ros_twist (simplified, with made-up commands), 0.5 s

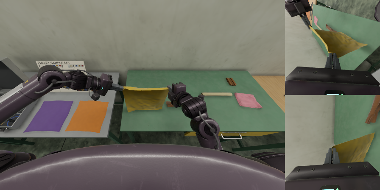R 459 -152 1214, 85 18 -50, -49 -10 -87, 2. L 456 124 1215, 27 -74 -61, -21 58 -79, 2. Base. Head 0 56. Camera 124 3 1642, 56 0 -83, 0 -100 0

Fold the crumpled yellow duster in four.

right_twist: {linear: {x: 0.002, y: -0.002, z: -0.001}, angular: {x: 0.00, y: 0.00, z: 0.00}}
right_gripper: {position: 0.000}
left_twist: {linear: {x: 0.002, y: -0.002, z: -0.002}, angular: {x: 0.00, y: 0.00, z: 0.00}}
left_gripper: {position: 0.000}
cmd_vel: {linear: {x: 0.000, y: 0.000}, angular: {z: 0.000}}
head: {pan: 0.00, tilt: 0.00}
